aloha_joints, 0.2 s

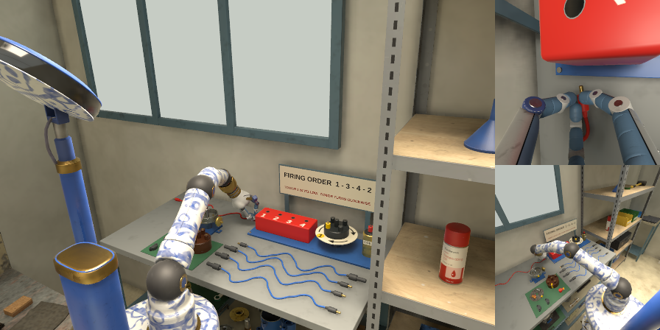R joints -17 59 9 54 -42 55 -105, 747 147 28, 44 -30 -85, -71 47 -53, 6, tips 0 -10 145, 10 5 145, -11 4 145. Torso joints 479. Base. Camera -582 -724 879, 78 52 -36, 54 -84 -5
[-0.297, 1.029, 0.159, 0.945, -0.741, 0.958, -1.824, 0.04, 0.000, -0.010, 0.145, 0.010, 0.005, 0.145, -0.011, 0.004, 0.145, 0.479, 0.000, 0.000, 0.000]

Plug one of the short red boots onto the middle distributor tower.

[-0.252, 0.980, 0.194, 1.052, -0.764, 0.837, -1.930, 0.10, 0.000, -0.015, 0.147, 0.013, 0.008, 0.147, -0.012, 0.008, 0.147, 0.479, 0.000, 0.000, 0.000]
